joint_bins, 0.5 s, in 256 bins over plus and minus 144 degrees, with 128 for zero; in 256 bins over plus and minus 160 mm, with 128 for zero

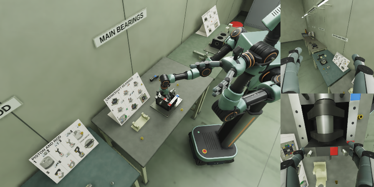R joints 39 -11 49 -9 -88 -129, 607 -134 148, 0 0 -100, -72 70 0, 109, tips 0 -64 146, 12 62 147, -12 62 147. L joints 77 16 118 1 -115 91, 556 351 878, 95 25 -17, 25 -97 -6, 126, tips 0 75 145, 12 -74 147, -12 -74 147. Torso joints 919. Base. Camera 785 767 1315, 2 -64 -77, -100 5 -7

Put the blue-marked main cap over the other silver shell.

128 128 128 128 128 128 244 128 125 128 128 132 128 128 132 128 128 128 128 128 128 128 255 128 128 128 128 128 128 128 128 128 128 128 128 128
